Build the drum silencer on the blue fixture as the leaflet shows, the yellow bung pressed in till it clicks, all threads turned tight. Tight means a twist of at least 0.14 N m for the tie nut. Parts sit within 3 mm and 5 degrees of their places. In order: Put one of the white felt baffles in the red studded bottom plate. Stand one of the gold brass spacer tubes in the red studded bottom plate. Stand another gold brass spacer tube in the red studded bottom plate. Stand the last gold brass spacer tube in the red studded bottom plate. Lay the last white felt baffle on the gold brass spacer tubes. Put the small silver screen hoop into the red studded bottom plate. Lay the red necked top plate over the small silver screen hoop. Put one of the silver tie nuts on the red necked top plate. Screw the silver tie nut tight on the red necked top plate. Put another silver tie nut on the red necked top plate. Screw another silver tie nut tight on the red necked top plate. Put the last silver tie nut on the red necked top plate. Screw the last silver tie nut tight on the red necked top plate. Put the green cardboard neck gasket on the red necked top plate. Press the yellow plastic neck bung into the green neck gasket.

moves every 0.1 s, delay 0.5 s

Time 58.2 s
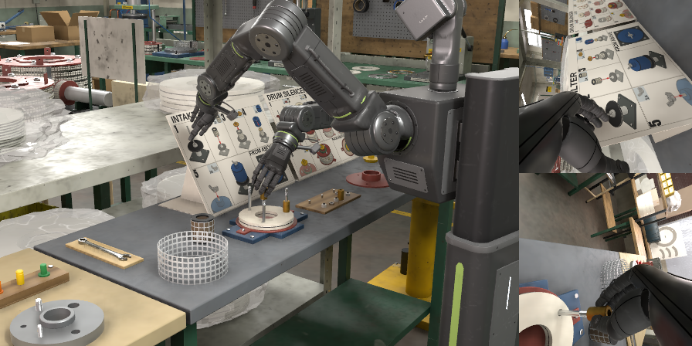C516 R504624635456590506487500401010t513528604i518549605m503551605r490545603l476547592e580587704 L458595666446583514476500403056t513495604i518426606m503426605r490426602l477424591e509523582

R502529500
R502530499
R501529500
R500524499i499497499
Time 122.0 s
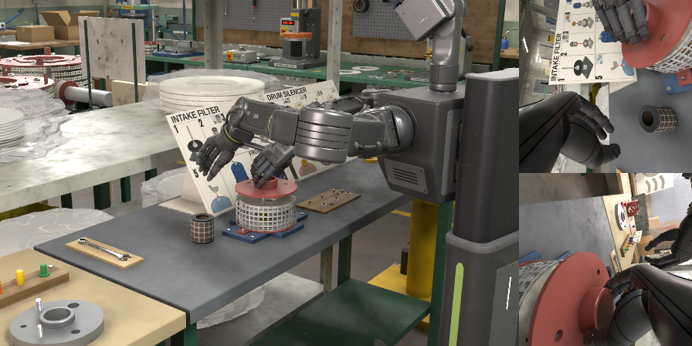C516 R505621649457584534439500421052t513509605i519574606m504574605r490567602l477569591e584584710 L471608614448585492515500401014t513474604i517447605m503447605r490447602l477445592e528564528

hold
hold
hold
R502502499
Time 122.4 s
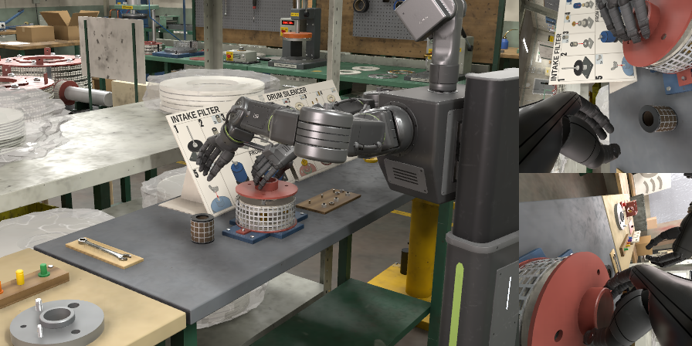C516 R505623650456583533439499421052t513509605i519574606m504574605r490567602l477569591e585585712 L471608614448585492515500401014t513474604i517447605m503447605r490447602l477445592e528564528

R502506499
R502508499
R502507499
Rt504543485
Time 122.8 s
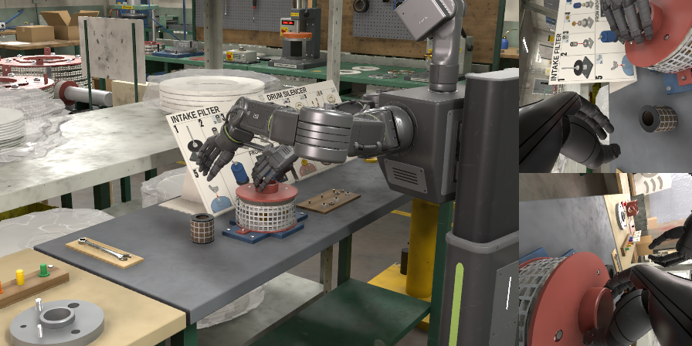C516 R505624650456583533439499421052t513509605i519574606m504574605r490567602l477569591e586586712 L471608614448585492515500401014t513474604i517447605m503447605r490447602l477445592e528564528

R502503500t503534491i498478497m500486497
R502500500t500512499i499492500m500495500
Rt499500500i500501500m500501500r500501500l500501500
Rt500499500i500501500m500501500r500502500l500502500
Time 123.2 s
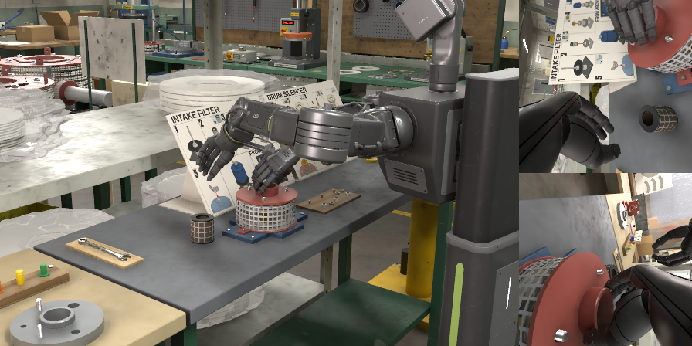C516 R505626650456583533439499421052t513509605i519574606m504574605r490567602l477569591e586588712 L471608614448585492515500401014t513474604i517447605m503447605r490447602l477445592e528564528

Rt500499500i500501500m500502500r500503500l500503500
Rt500499500i500502500m500502500r500503500l500503500
Rt500495499i500505500m500505500r500506500l500506499
Rt500488499i499511499m500510500r500511500l500508498
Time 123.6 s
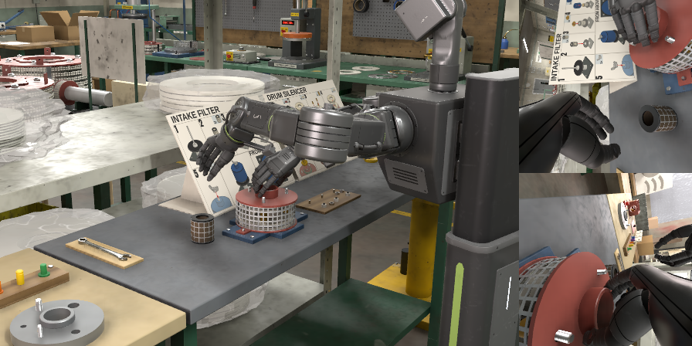C516 R505628650456583533439499421054t513508605i518575606m504575606r490567602l477569591e586589712 L471608614448585492515500401014t513474604i517447605m503447605r490447602l477445592e528564528

Rt500490500i499508500r500510500
Rm500503500
Rt499500500i500498500m500498499l500502499
Rt500501500i500497500m500496499r500501500
Rt500501500i500497500m500496500
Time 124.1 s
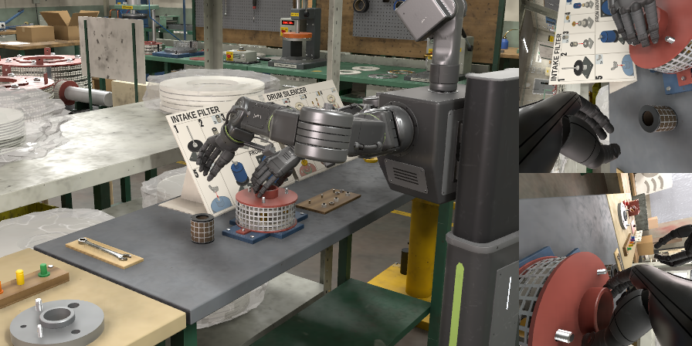C516 R505627650456583533439499421061t513505604i519579606m504579606r490572602l477574591e586589712 L471608614448585492515500401014t513474604i517447605m503447605r490447602l477445592e528564528

Ri500499499
Ri500501498l500499501
Ri500503497
Ri500502498l500501500
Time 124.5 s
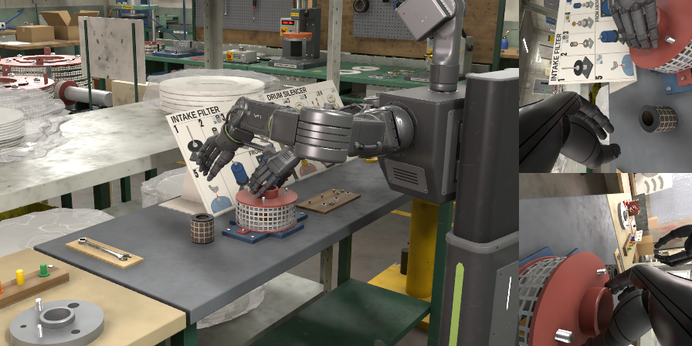C516 R505628650456583533439499421077t513496604i518585606m504585605r490581602l477580589e586589712 L471608614448585492515500401014t513474604i517447605m503447605r490447602l477445592e528564528

R501497500
R501487500
R501474499
R501460499
